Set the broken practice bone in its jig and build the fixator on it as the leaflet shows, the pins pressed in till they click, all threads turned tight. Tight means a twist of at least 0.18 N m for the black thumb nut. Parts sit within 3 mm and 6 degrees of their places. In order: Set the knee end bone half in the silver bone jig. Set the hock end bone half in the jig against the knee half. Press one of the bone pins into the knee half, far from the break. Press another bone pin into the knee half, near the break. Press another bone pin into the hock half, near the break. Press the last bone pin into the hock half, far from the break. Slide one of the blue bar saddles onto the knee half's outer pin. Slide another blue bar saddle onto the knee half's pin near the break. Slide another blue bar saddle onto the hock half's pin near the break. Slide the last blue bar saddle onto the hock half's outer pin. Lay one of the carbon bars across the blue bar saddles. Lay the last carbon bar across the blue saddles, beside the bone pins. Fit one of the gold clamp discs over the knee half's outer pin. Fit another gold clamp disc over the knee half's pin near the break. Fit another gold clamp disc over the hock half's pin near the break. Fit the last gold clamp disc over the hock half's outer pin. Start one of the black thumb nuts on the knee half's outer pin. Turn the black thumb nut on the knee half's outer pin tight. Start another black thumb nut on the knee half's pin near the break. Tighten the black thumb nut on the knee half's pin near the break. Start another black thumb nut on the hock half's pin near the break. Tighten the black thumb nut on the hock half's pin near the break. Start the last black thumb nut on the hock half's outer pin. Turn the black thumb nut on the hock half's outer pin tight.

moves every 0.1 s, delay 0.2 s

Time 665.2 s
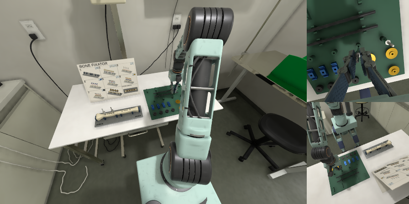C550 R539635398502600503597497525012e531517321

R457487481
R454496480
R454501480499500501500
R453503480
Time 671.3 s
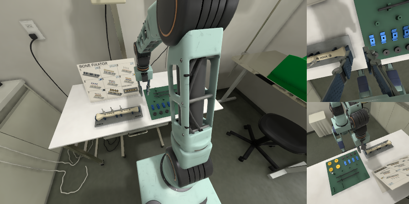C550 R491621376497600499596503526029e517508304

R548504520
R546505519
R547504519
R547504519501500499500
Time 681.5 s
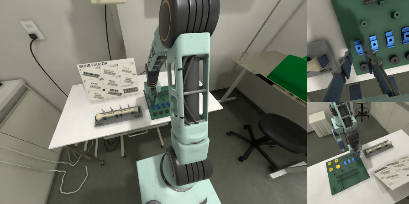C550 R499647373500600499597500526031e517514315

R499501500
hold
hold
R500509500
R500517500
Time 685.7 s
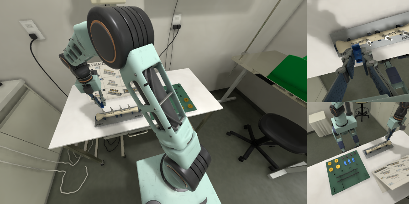C550 R418623349502600500597498525018e485519305

R500508500
R501504500
hold
hold
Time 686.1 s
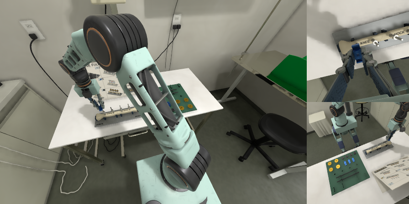C550 R417627349501600500597499525018e484521306

hold
R500501500500499500500
R499503500
R499505500
R500505500
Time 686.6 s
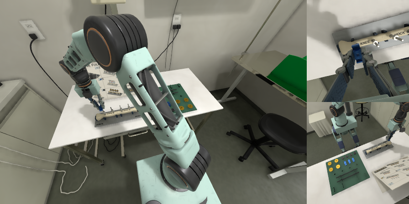C550 R417628349501600500597499526018e483521306

R501505500
R500505500
R500506500
R500506500
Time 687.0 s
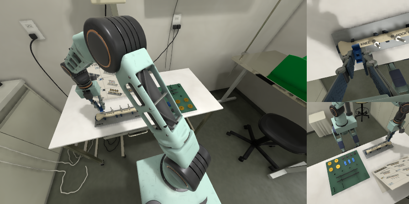C550 R417630349501600500597499526018e483522307

R500506500
R500506500
R500506499
R500505499
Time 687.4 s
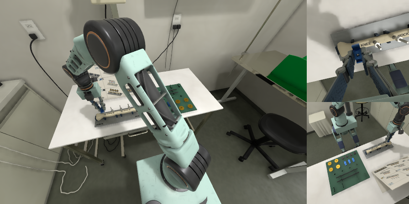C550 R417633349501600500597499526018e482522307

R500505500
R500506500
R500506500
R500505500
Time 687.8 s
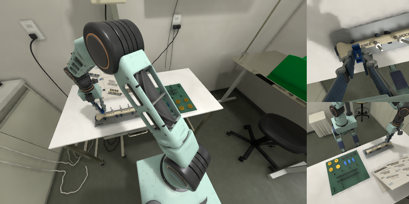C550 R417635349501600500597499526018e481523308

R500505500
R500504500
R500500500
hold
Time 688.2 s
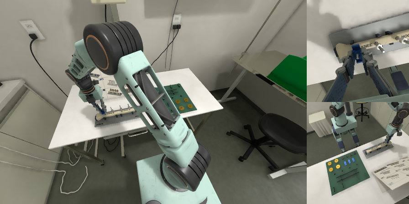C550 R417637349501600500597499526018e481524308

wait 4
R500500500500500500511
hold
hold
hold
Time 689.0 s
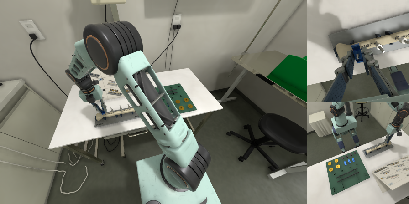C550 R417637349501600500597499526029e481524308

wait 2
R501485500
R503471501
R513461504
R526463508500500500503
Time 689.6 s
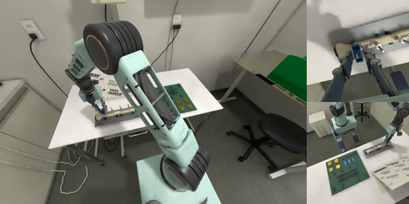C550 R417632349501600500597499526029e483521307

R540476511
R548492513
R551503515
R552507515
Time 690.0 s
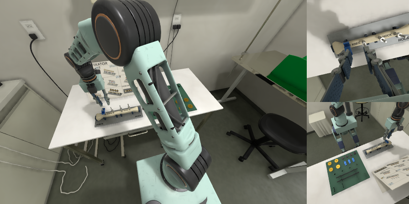C550 R430620353500600501597500526032e494513303

R551509514
R552509514
R552509514
R551509514
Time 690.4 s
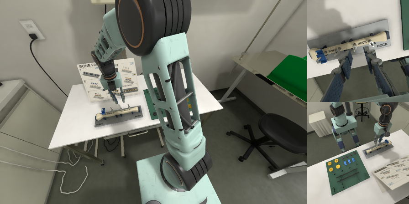C550 R455623360500600501597500526032e504509302

R551509515
R552509515
R552509514
R552509514
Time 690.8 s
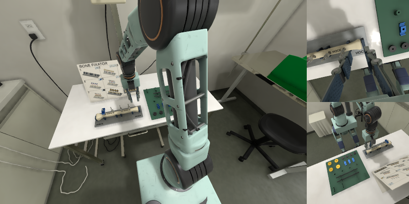C550 R478627367500600500597500526032e512508303

R551510515
R549513514
R542523512
R534532509
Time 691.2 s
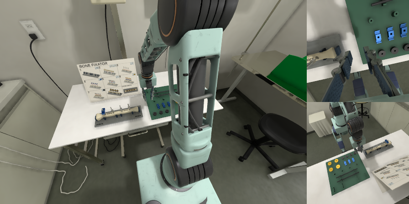C550 R500632373500600500596500526032e518509306

R521534506
R509528502
R502518500
R500509500
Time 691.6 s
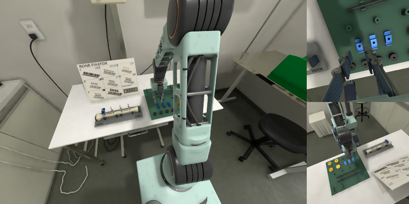C550 R510644376500600500597500526032e520513315

R500504500
hold
hold
hold
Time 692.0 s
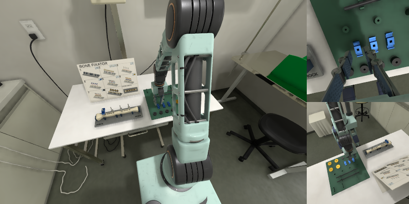C550 R510648376500600500597500526032e520514317

R500508500
R499517500499501500500
R499519500
R500515500500500500500
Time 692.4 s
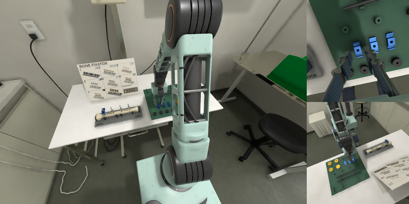C550 R510652376500600500597500526032e520516319

R501510500
R500507500
hold
hold
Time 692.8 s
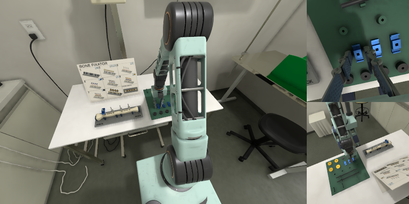C550 R510657376500600500597500526032e519518322

R500500500500500500468
hold
hold
hold
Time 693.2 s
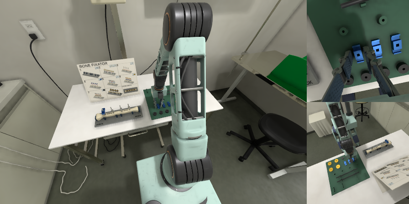C550 R510657376500600500597500526020e519519322

hold
hold
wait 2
R500486500
R500470500
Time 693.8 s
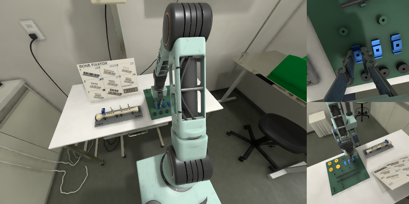C550 R510657376500600500597500526018e519519322

R498457499
R493452498
R481454495
R469462491
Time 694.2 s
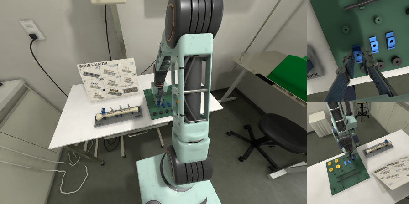C550 R509643376500600500597500526018e520511311

R458475489
R452486487
R449493486
R449496486
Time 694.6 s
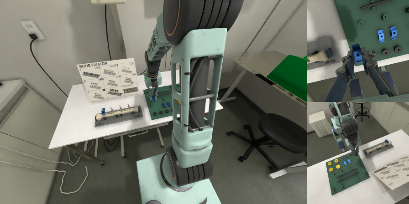C550 R495629372501600500597499526018e516508304

R450497486
R449496485
R449496485
R448496485
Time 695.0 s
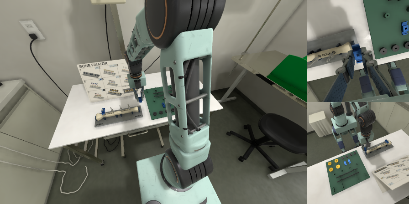C550 R472627365501600500597499526018e509508302

R449496486
R449496486
R449497486
R451498486
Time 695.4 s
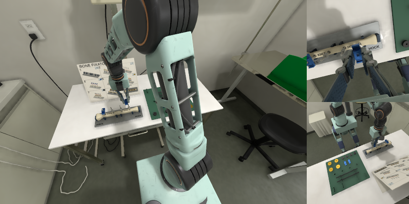C550 R447624358501600500597499526018e500511303

R462502489
R475506493
R488507497
R497506499
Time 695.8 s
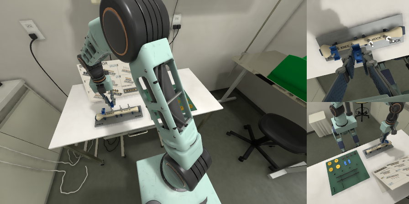C550 R432625353501600500597499526018e491516305

R500504500
hold
hold
hold
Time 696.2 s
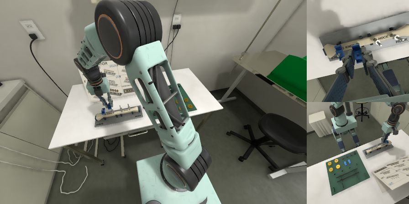C550 R430627352501600500597499526018e490516305

R500501500501500500500
R500503500
R500504500501499500500
R501505500
R501506500
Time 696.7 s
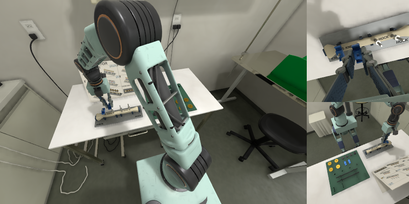C550 R429628353501600501597499526018e490516305

R500506500
R500506500
R500505500
R500505500
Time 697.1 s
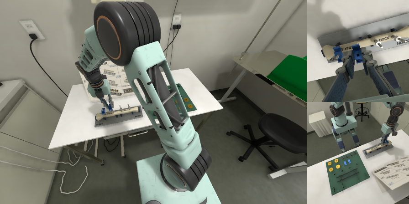C550 R430630352501600501596499526018e490517306

R500506500
R500506500
R500506500
R500506500
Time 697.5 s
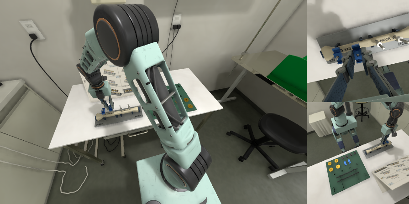C550 R430633352501600501596499526018e489518306

R500505500
R500505500
R500506500
R500506500
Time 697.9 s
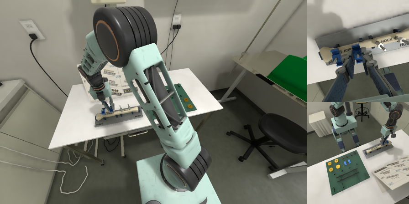C550 R430636353501600501596499526018e488519307

R500504500
R500500500
hold
hold
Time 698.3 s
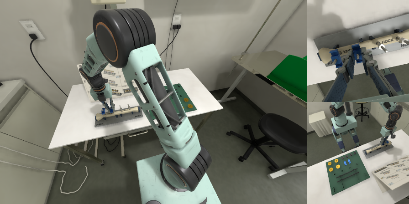C550 R430637353501600501596499526018e488519307

hold
hold
hold
R500500500500500500511
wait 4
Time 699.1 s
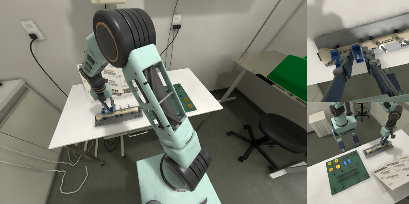C550 R430637353501600501596499526029e488519307

hold
R501486500
R503472501
R512464503
R523465507499500500503
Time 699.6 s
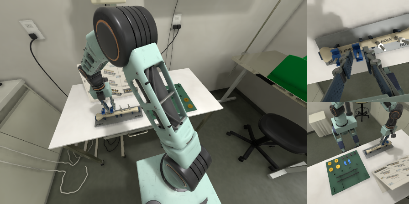C550 R430631353500600501596499526029e490517306

R536477510
R545494513
R549506514
R549511514
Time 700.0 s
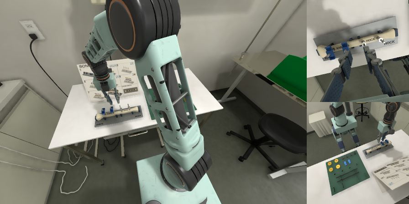C550 R445621357500600500596500526032e500511302

R548512513
R548512513
R549513514500501499500
R548513514
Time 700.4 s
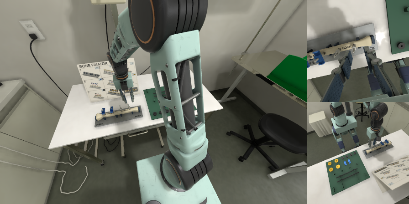C550 R466626363500600500596500526032e508509302

R548513513
R548512513
R548512514
R548513513
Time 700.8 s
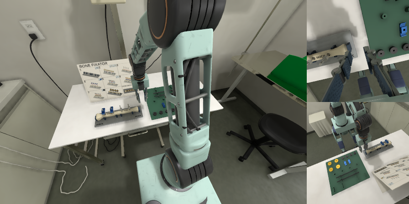C550 R487632369500600500597500526032e514509305

R548513513
R547512513
R547515513
R542518512
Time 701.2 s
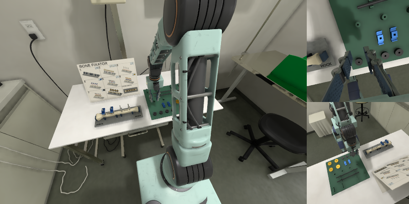C550 R508637375500600500597500526032e520510310

R528520508
R513520504500500500500
R503515501
R500509500
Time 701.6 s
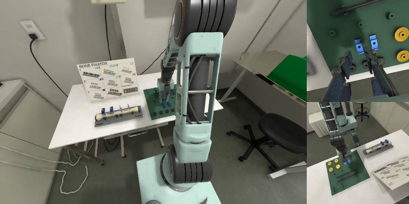C550 R521646379500600500597500526032e525514317

hold
R500501500
hold
hold
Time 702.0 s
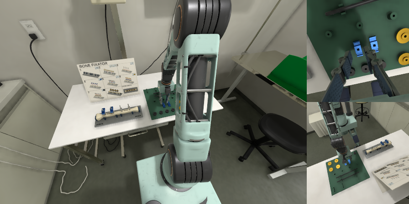C550 R521648379500600500597500526032e525515318

R500509500
R500517500
R500518500
R500515500
R500510500
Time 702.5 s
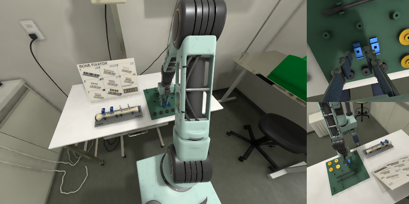C550 R521654379500600500597500526032e524518321

R500506500
hold
hold
R500500500500500499468
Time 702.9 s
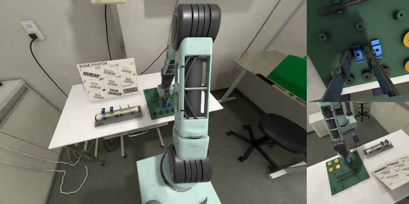C550 R521657379500600500597500526032e524519323

hold
R500500500500500500500
R500500500
hold
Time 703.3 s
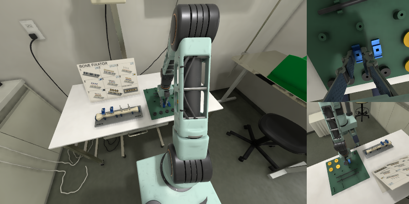C550 R521657379501600500597499525018e524519323

hold
hold
hold
R500487500
R499473500
